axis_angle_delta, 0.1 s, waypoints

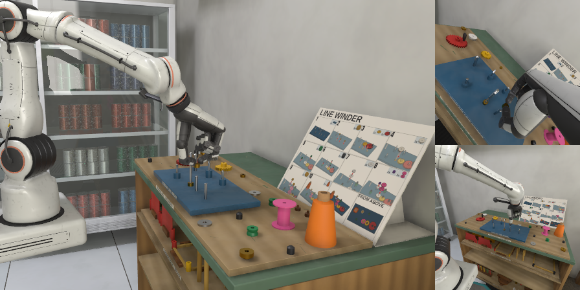R 467 -248 110, 1 1 -100, 99 10 1, 3, tips 25 48 155, 26 79 157, 10 64 89, -15 61 80, -31 59 72. Base. Camera -91 -1173 389, 55 81 -20, 83 -56 2

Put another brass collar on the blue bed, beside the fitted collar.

position: -0.4 -0.1 -1.6; rotation: -0.22 0.98 0.03 0.8; gripper: 0.0; thumb: 0.1 0.7 -0.3; index: 0.1 -0.6 -0.3; middle: 0.0 0.0 0.0; ring: 0.0 0.0 0.0; little: 0.1 0.0 0.0
base: 0.0 0.0 0.0
